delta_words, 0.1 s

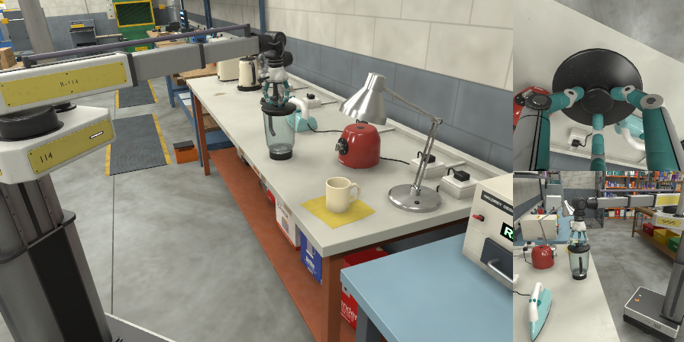R 63 446 1543, 3 100 2, -18 -2 98, 45, tips 0 -33 146, 26 14 145, -26 14 145. Camera 1590, -3 44 90, 100 7 0

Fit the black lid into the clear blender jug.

R down 6 close 15t500529486i471479481m528480484
